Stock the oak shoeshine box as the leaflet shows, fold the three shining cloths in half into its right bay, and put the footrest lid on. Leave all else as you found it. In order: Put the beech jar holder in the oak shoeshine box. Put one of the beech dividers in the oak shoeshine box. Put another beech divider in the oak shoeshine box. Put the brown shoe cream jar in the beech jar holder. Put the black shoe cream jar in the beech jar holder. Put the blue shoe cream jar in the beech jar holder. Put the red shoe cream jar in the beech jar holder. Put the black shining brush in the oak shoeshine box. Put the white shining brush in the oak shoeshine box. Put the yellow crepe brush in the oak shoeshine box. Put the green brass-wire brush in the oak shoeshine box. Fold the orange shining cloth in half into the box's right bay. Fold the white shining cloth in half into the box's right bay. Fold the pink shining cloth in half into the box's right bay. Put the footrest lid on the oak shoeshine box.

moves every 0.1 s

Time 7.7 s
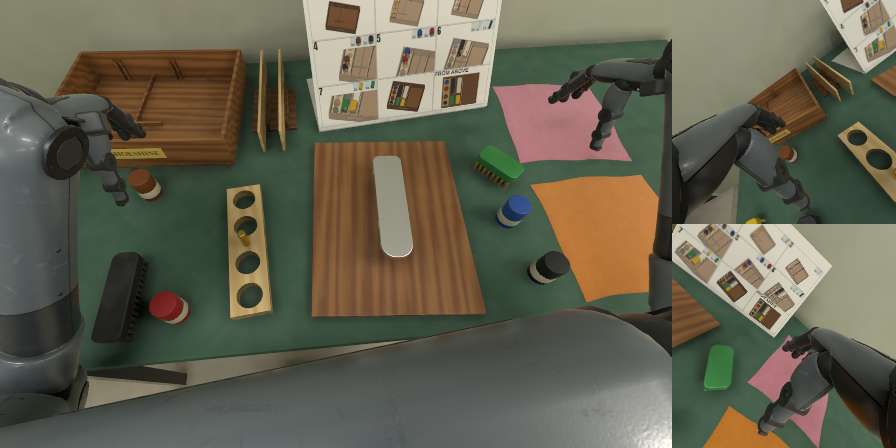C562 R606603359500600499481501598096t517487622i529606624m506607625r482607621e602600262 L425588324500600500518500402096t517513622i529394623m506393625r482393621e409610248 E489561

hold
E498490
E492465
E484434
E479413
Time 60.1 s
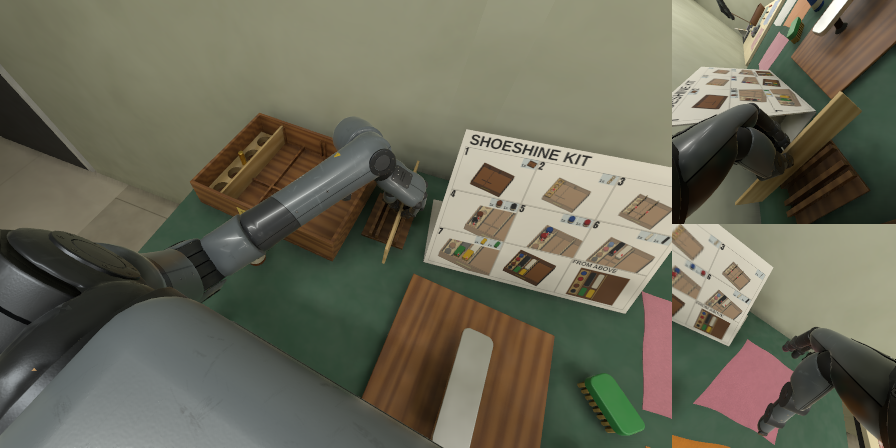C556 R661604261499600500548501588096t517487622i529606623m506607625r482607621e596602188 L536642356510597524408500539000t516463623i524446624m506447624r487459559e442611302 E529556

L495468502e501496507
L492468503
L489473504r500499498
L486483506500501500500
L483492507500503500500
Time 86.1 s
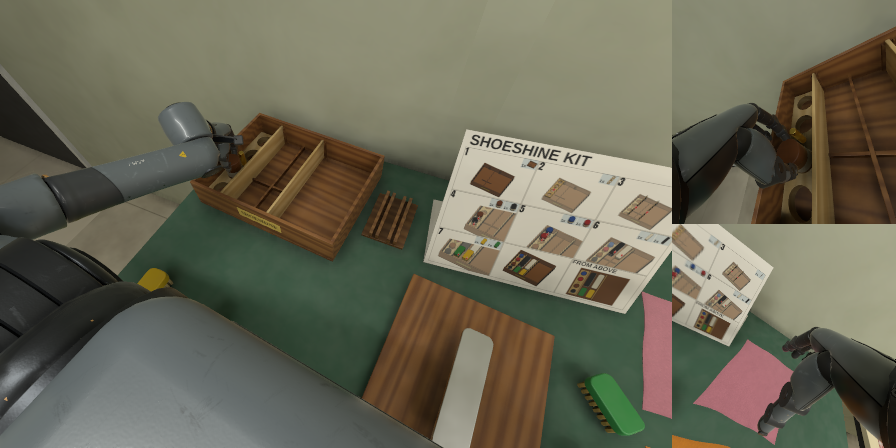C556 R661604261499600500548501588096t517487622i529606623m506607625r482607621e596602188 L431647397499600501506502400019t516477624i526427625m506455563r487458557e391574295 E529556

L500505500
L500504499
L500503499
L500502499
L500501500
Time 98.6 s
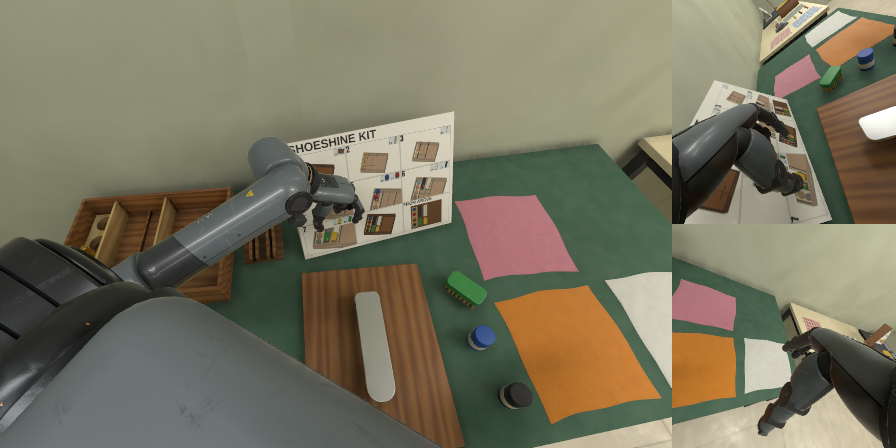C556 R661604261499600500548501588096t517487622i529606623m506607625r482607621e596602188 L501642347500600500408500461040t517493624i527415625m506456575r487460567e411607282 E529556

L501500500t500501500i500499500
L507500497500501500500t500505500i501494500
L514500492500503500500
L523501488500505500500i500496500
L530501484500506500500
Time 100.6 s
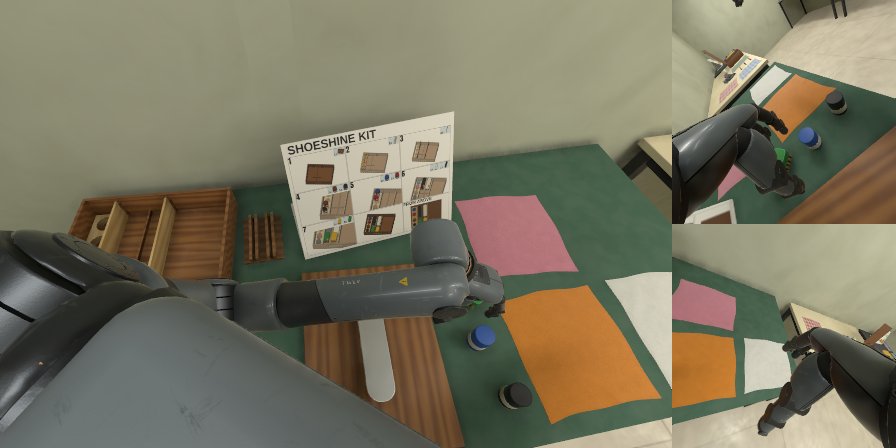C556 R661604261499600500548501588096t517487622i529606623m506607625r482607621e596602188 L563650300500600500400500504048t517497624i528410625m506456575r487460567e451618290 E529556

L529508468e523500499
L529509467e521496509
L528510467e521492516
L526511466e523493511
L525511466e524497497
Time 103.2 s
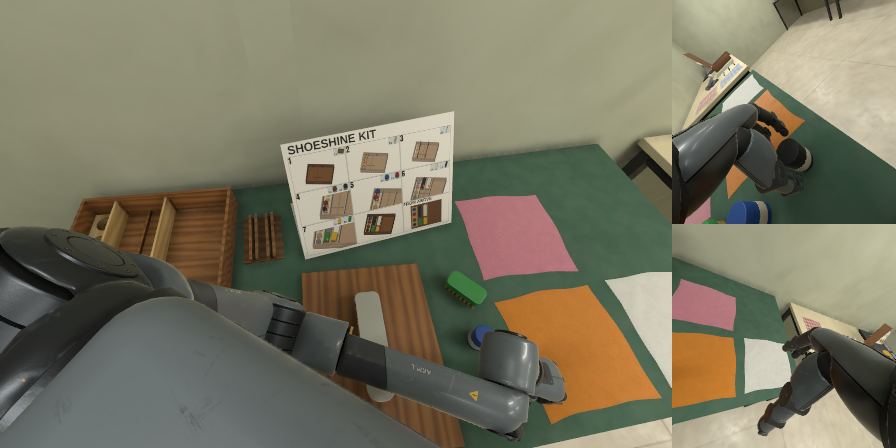C556 R661604261499600500548501588096t517487622i529606623m506607625r482607621e596602188 L587671267500600500400500505042t517494624i527414625m506456575r487460567e474617284 E529556

hold
hold
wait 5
Lt500497500i500505500
hold
Lt500497500i500505500
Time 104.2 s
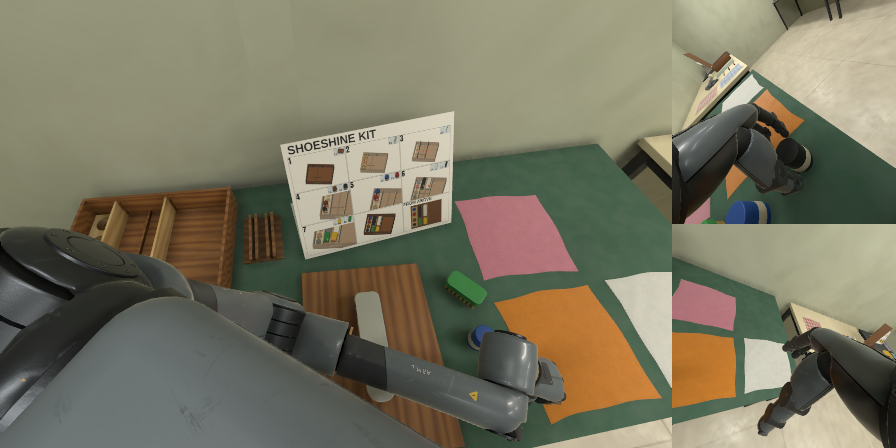C556 R661604261499600500548501588096t517487622i529606623m506607625r482607621e596602188 L587672267500600500400500505038t517492624i527417625m506456575r487460567e474617284 E529556

Lt500497500i500505500
Li500505500
Lt500498500i500505500
Lt500497500i500505500
Lt500497500i500505500
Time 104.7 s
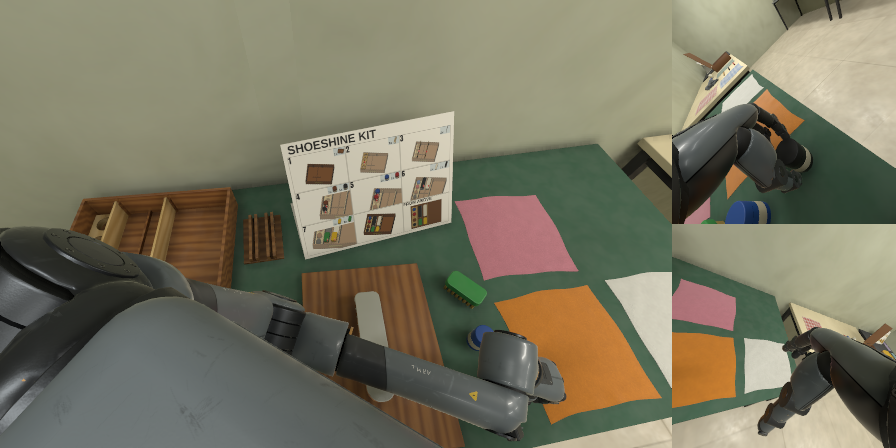C556 R661604261499600500548501588096t517487622i529606623m506607625r482607621e596602188 L587672267500600500400500505032t517489624i526424625m506456575r487460567e474617284 E529556

L500500500t500496500i500499500
Lt500496500i500498500
Lt500496500
Lt500496500
Lt500495500
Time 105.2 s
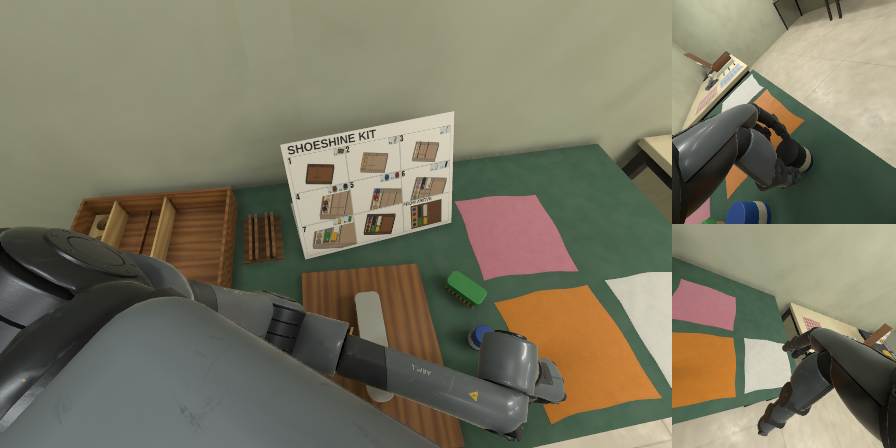C556 R661604261499600500548501588096t517487622i529606623m506607625r482607621e596602188 L587672267500600500400500505027t517483624i526423625m506456575r487460567e474617284 E529556

Lt500495500
Lt500496500
Lt500496500
Lt500496500
Lt500500499i500502500
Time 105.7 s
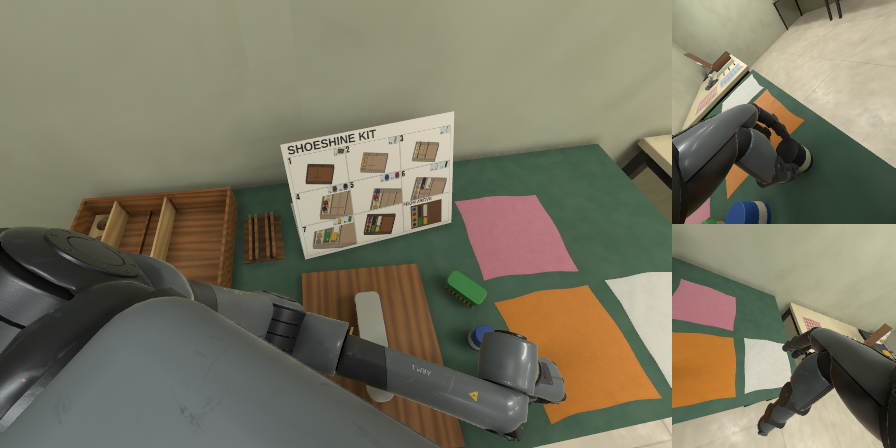C556 R661604261499600500548501588096t517487622i529606623m506607625r482607621e596602188 L587672267500600500400500505021t517477624i526423625m506456575r487460567e474617284 E529556

Lt500494499i499509499m500500499r500500499
Lt501487497i499515497m500500497r500500497
Lt501482496i498518496
Lm500500497r500500497
Lt503481495i499517496m500500497r500500497
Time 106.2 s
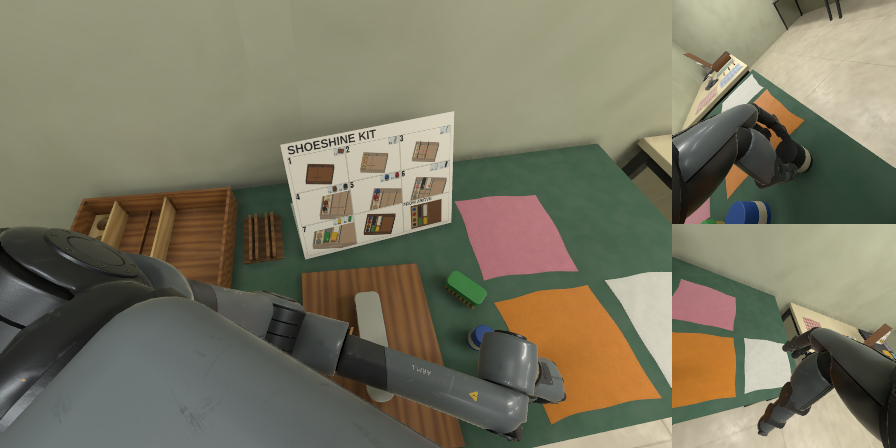C556 R661604261499600500548501588096t517487622i529606623m506607625r482607621e596602188 L587672267500600500400500505019t515476623i526426625m506456571r487460563e474617284 E529556

Lm500500497r500500497
Lm500500497r500500497
Lm500500497r500500497
hold
L500495501t505482496i499518496m500500497r500499498
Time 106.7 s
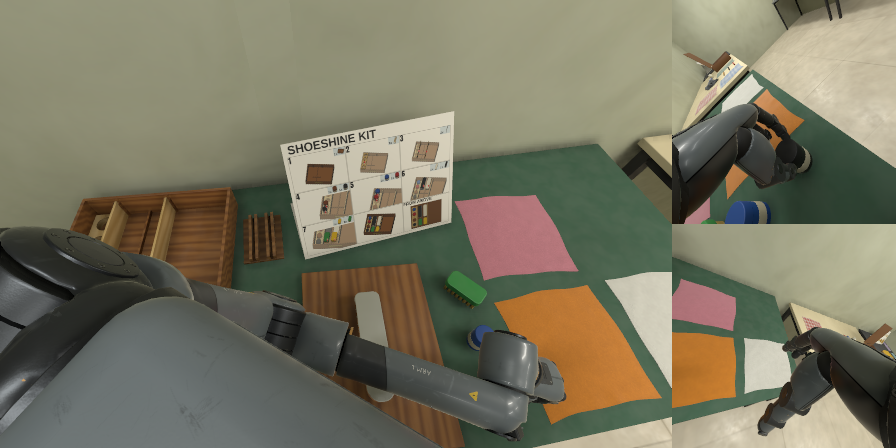C556 R661604261499600500548501588096t517487622i529606623m506607625r482607621e596602188 L587672267500600500400500505018t515476623i526426625m506456567r487460559e474617284 E529556

L499486501
L497476502
L495468503m500499498r500499499
L489463509
L481462520
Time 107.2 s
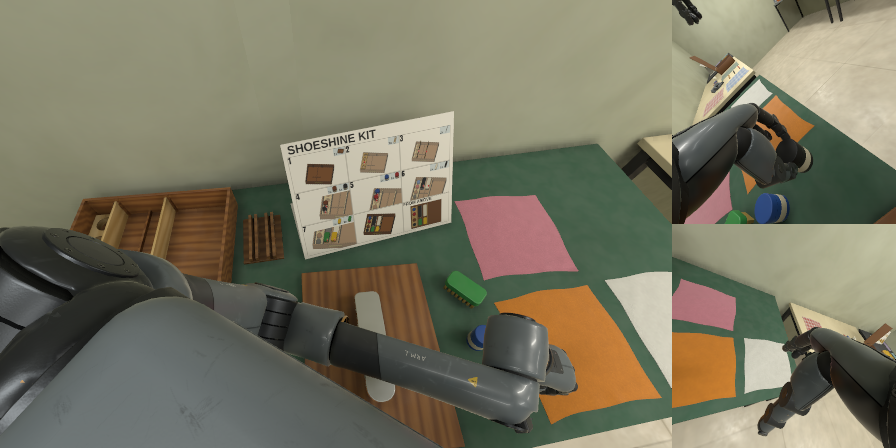C556 R661604261499600500548501588096t517487622i529606623m506607625r482607621e596602188 L583656271500600500400500505019t516476623i526426625m506455564r487458557e472616287 E529556

L475467529500499500500
L471476534e473495526
L469486536500498500500e469493526
L468492537500496500500
L467496538500495501500
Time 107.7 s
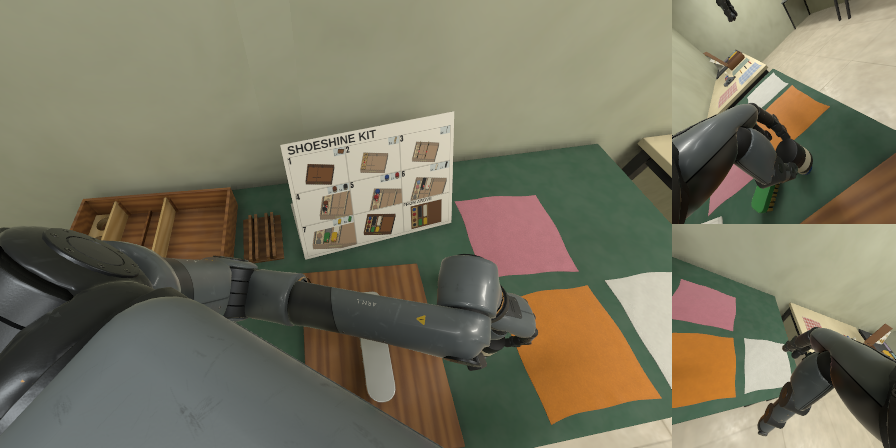C556 R661604261499600500548501588096t517487622i529606623m506607625r482607621e596602188 L567647289501600500400501500019t516476623i526426625m506455563r487458557e456615298 E529556

L466497538500495501500
L464497538500495500500
L463497539501495500500
L462498537501495501500
L462499535500495501500
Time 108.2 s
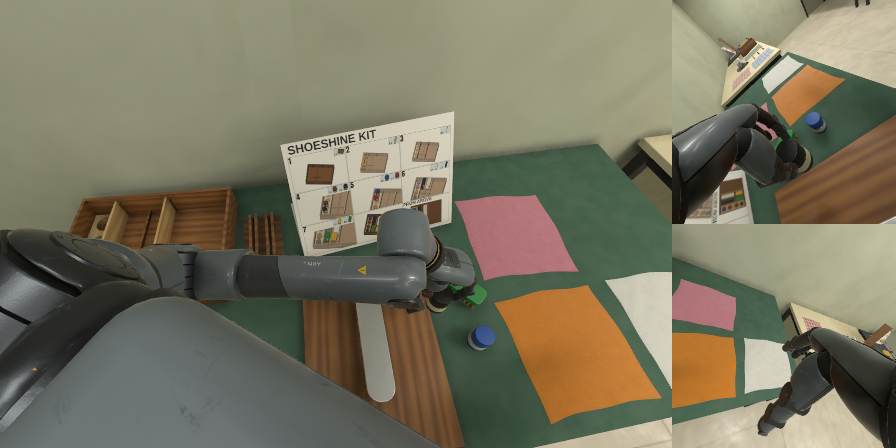C556 R661604261499600500548501588096t517487622i529606623m506607625r482607621e596602188 L548646309500600500400500491019t516476623i526426625m506455563r487458557e437610302 E529556

L462499532500495500500
L461499528500494500500
L460500525500492500500
L458500523500490501500
L456500522500490501500
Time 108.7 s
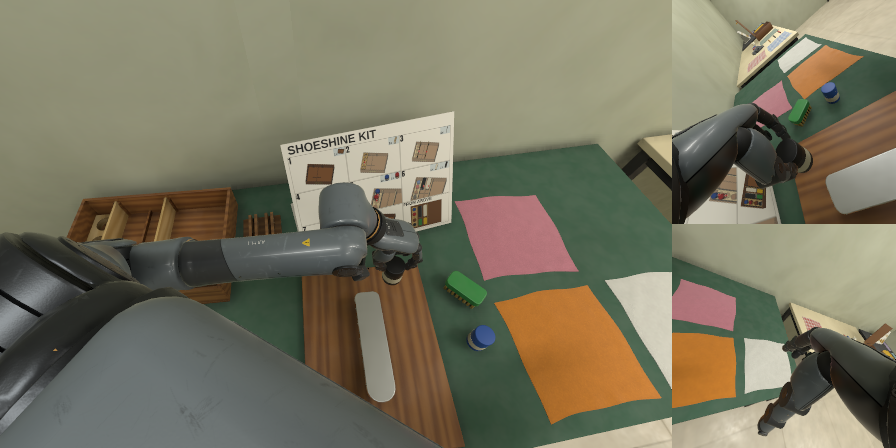C556 R661604261499600500548501588096t517487622i529606623m506607625r482607621e596602188 L526646324501600500403501476019t516476623i526426625m506455563r487458557e417603299 E529556

L454499520501490500500
L453500518501490500500
L452500517500490501500
L451500516500490501500
L451499514500490500500
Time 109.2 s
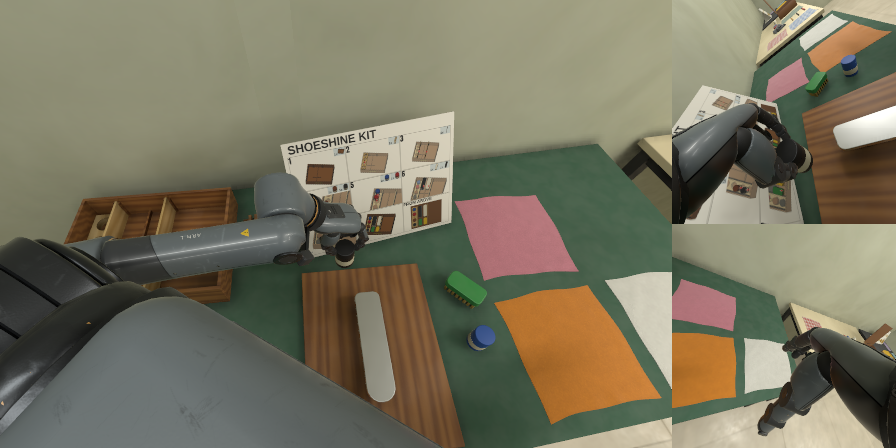C556 R661604261499600500548501588096t517487622i529606623m506607625r482607621e596602188 L500646334501600500409501458019t516476623i526426625m506455563r487458557e398591289 E529556

L450500513500490500500
L450500512500491501500
L451500511500490501500
L452500510500489501500
L452500509500488501500
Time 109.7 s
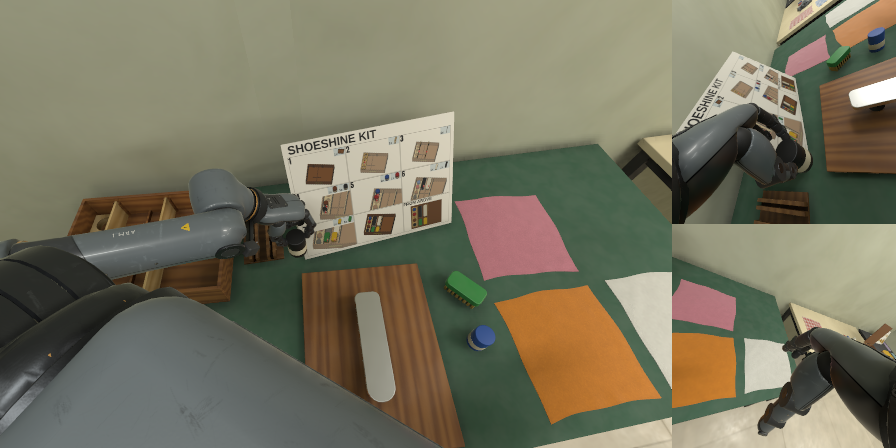C556 R661604261499600500548501588096t517487622i529606623m506607625r482607621e596602188 L474646340501600500419500441019t516476623i526426625m506455563r487458557e385575277 E529556

L451500509500486501500
L449499509501484500500
L449499509501483500500
L448500508500483501500
L447500508500483501500
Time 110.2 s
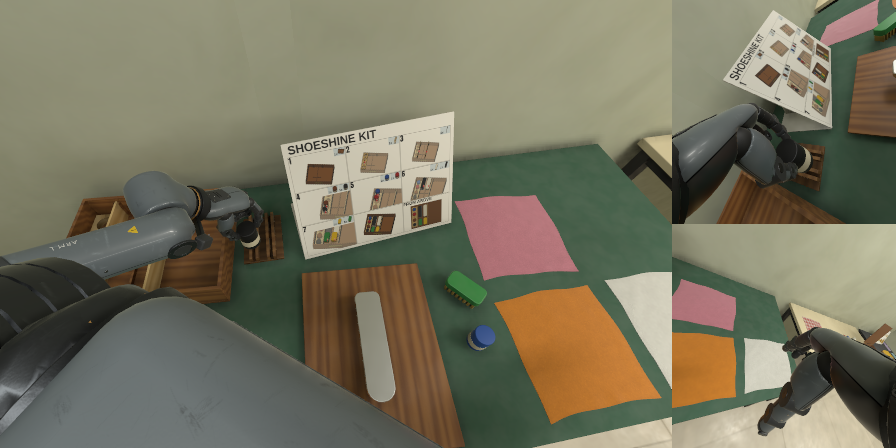C556 R661604261499600500548501588096t517487622i529606623m506607625r482607621e596602188 L446646345500600500440501420019t516476623i526426625m506455563r487458557e381568260 E529556

L448499507500483500500
L449499506500483500500
L450499504500484501500e504503475
L450499501500483501500e511518469
L452499498500483501500e517528466
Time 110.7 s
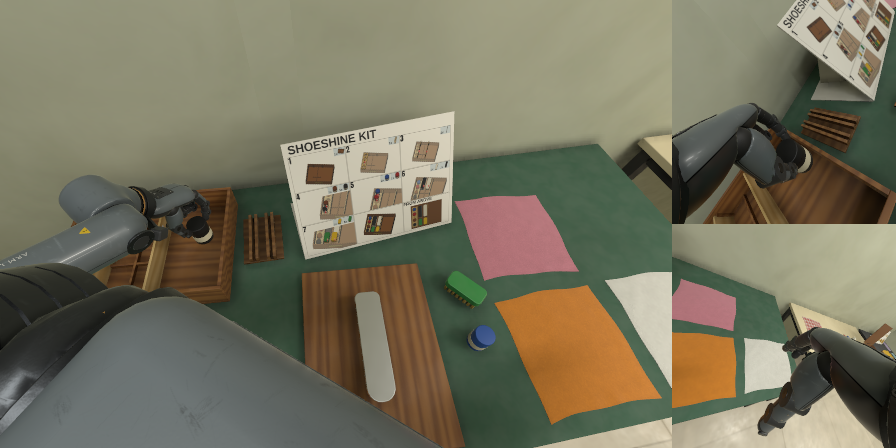C556 R661604261499600500548501588096t517487622i529606623m506607625r482607621e596602188 L419646347501600500468501405019t516476623i526426625m506455563r487458557e383569245 E529556

L455499495500483501500e520530469
L458499493500483501500e523530472
L461500491500483501500e526531475
L463500490500483500500e527530479
L465500489500484500500e522522484
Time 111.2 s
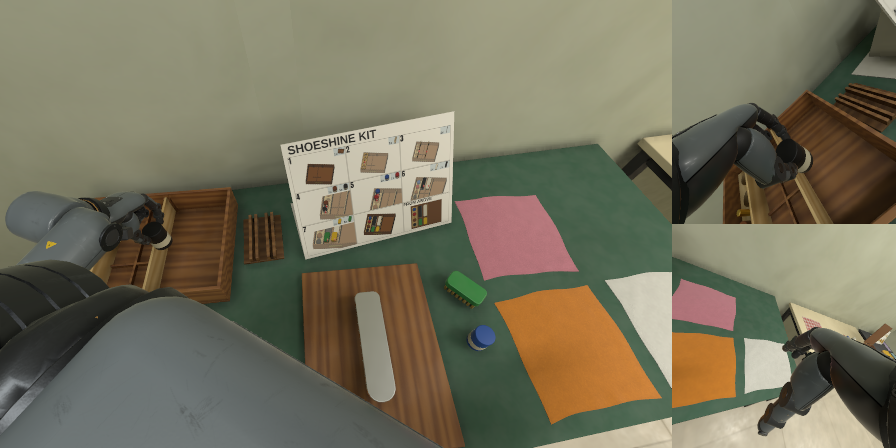C556 R661604261499600500548501588096t517487622i529606623m506607625r482607621e596602188 L397645343501600500499500400019t516476623i526426625m506455563r487458557e395584230 E529556

L466500489500484501500t505482495r500499499
L468500489500483501500
L468500489500483500500
L469501488500483500500
L469501488500483501500
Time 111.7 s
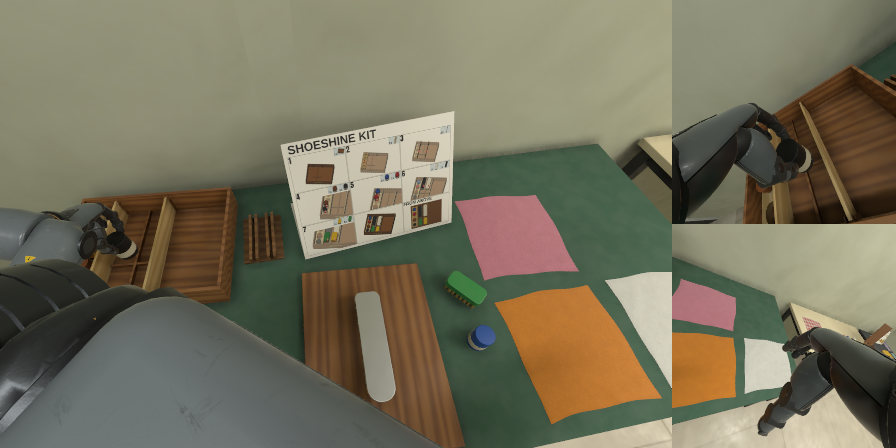C556 R661604261499600500548501588096t517487622i529606623m506607625r482607621e596602188 L380646336500600500530500404019t518476623i526426625m506455563r486457556e402589225 E529556

L469500487500483501500
L468500487500484500500
L467501487500483500500
L467502485500483500500
L466503484500484501500
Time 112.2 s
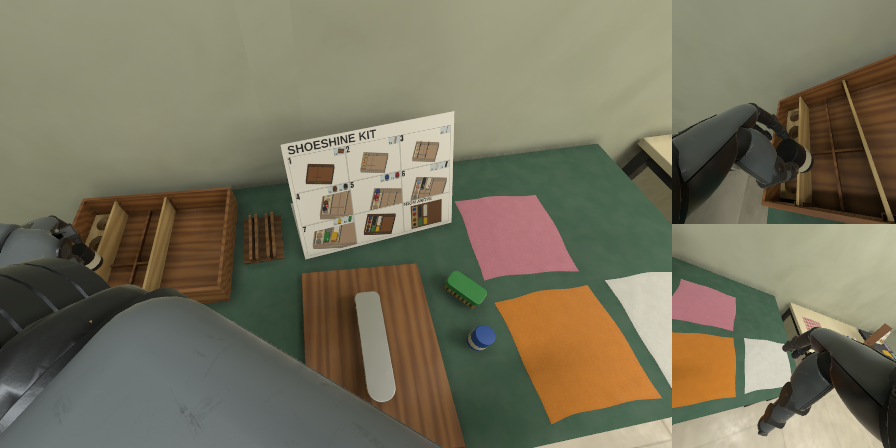C556 R661604261499600500548501588096t517487622i529606623m506607625r482607621e596602188 L362647329500600500558500418019t518476623i526426625m506455563r486457556e406593224 E529556

L466504482500484501500
L468506482500485500500
L473506483500488500500
L480506486500491501500t502482495
L488503491500494501500
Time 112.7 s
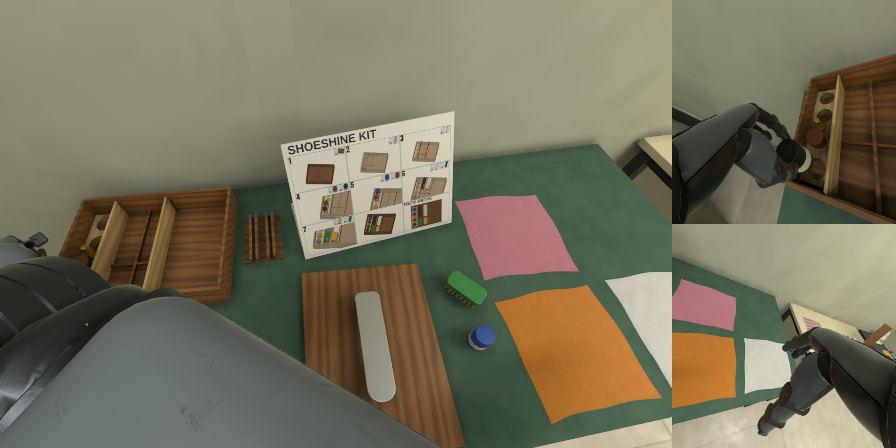C556 R661604261499600500548501588096t517487622i529606623m506607625r482607621e596602188 L348650321500600500574500433019t517476623i526426625m506455563r486457556e408596225 E529556

L495501497
hold
hold
hold
L501501500
L501504500
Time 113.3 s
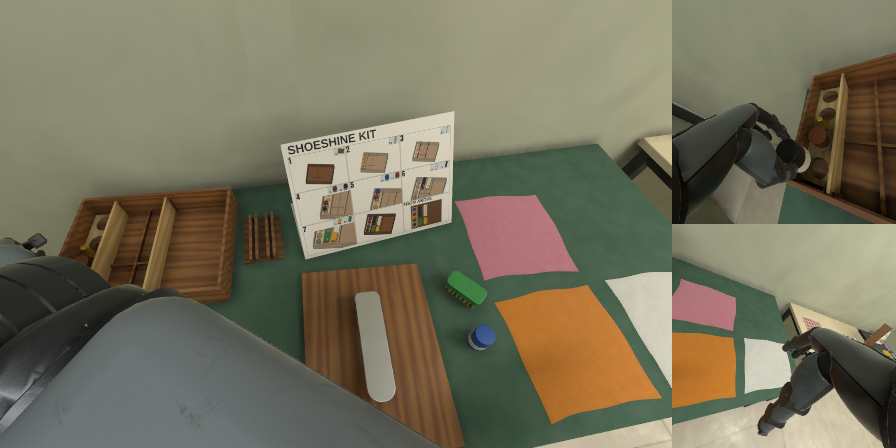C556 R661604261499600500548501588096t517487622i529606623m506607625r482607621e596602188 L348651320500600500575500434019t516476623i526426625m506455563r486457556e409596225 E529556

L502507501
L503509501
L503510501
L502511501t504483496i498519495
L501512501
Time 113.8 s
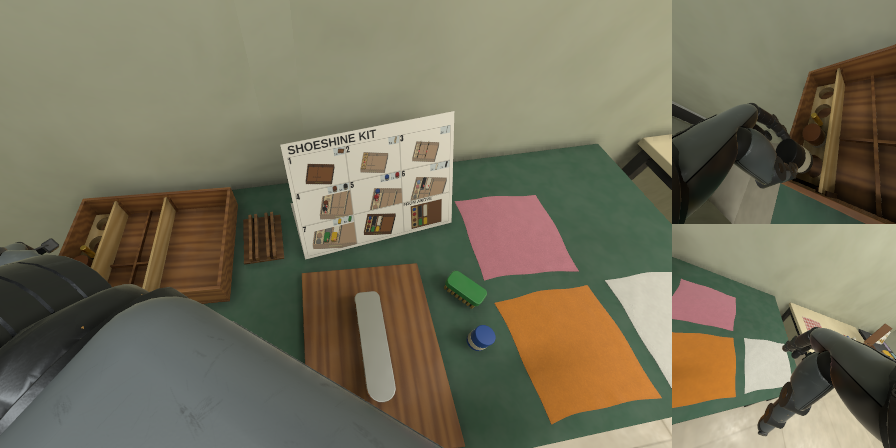C556 R661604261499600500548501588096t517487622i529606623m506607625r482607621e596602188 L349656321500600500575500434019t517476623i526426625m506455563r486457556e410598226 E529556

L500513500
L500512500
L500511500
L500511500
L500510500
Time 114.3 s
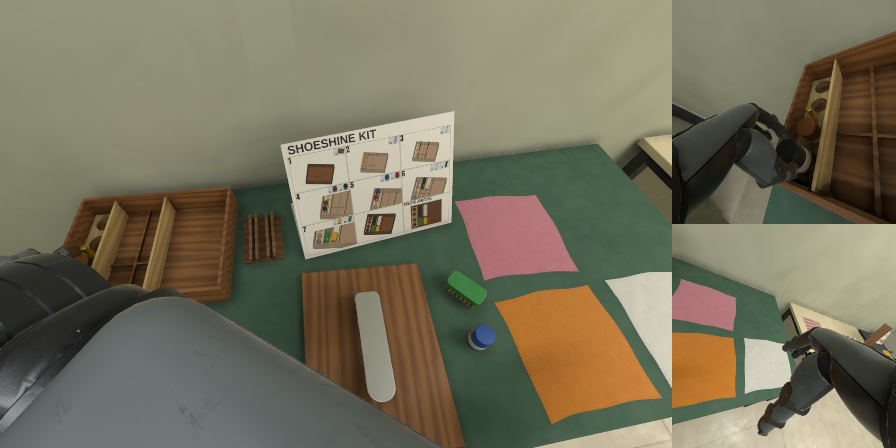C556 R661604261499600500548501588096t517487622i529606623m506607625r482607621e596602188 L349663321500600500575500434019t517476623i526426625m506455563r486457556e412601228 E529556

L500507500
L500505500
hold
hold
hold
L500501499
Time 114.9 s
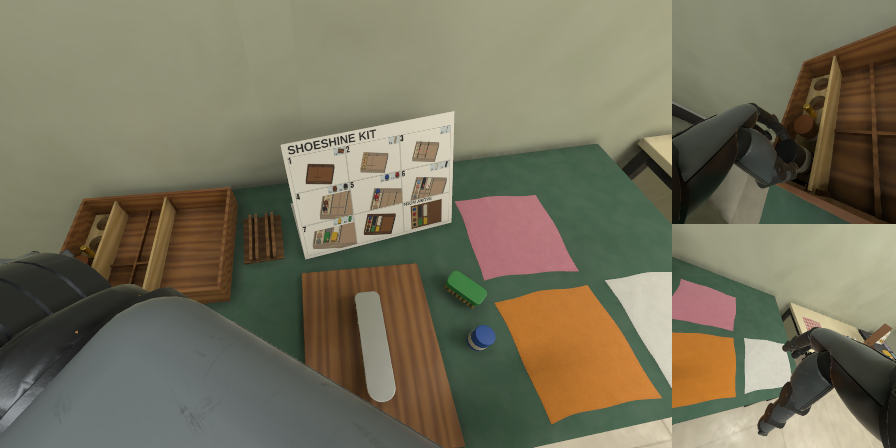C556 R661604261499600500548501588096t517487622i529606623m506607625r482607621e596602188 L349665321500600500575500434019t517476623i526426625m506455563r486457556e412601228 E529556

L500503499
L500504500
L500504500
L500504500
L500505500
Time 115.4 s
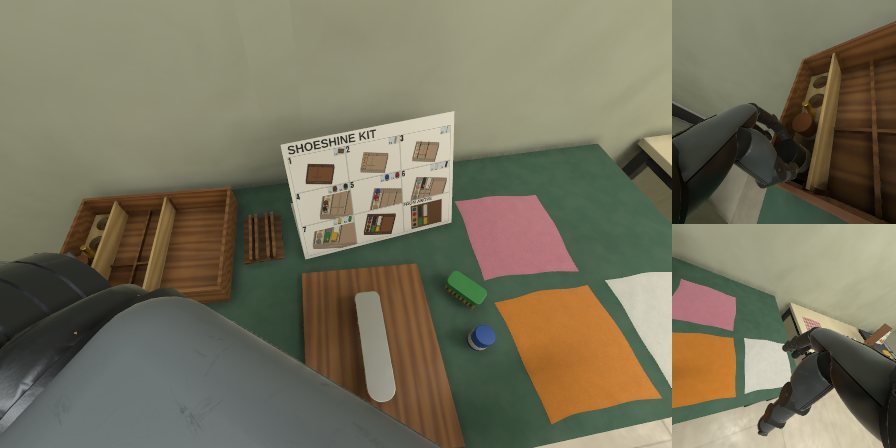C556 R661604261499600500548501588096t517487622i529606623m506607625r482607621e596602188 L349667321499600500575500434019t517476623i526426625m506455563r486457556e413602229 E529556

L500505500
L501504500
L501503500
L500502499
L500501499
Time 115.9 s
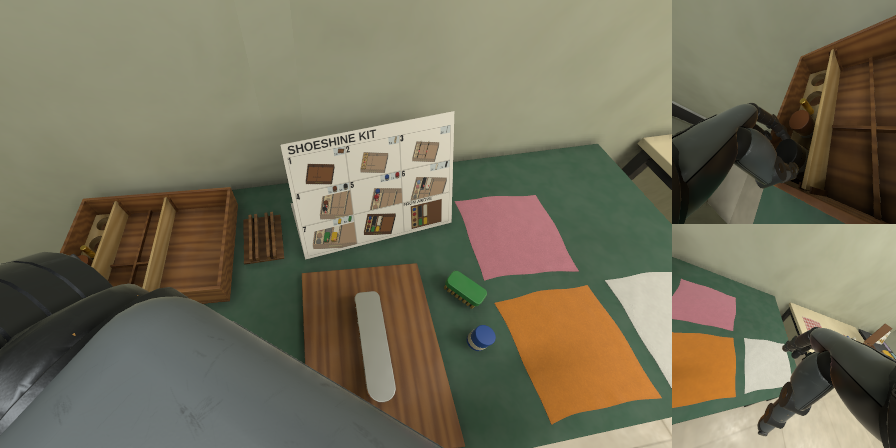C556 R661604261499600500548501588096t517487622i529606623m506607625r482607621e596602188 L349669321499600500575500434019t517476623i526426625m506455563r486457556e413603230 E529556

hold
L500500500
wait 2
L500501500
L500502500t503486497i499514497
L500502500t501495499i500505499
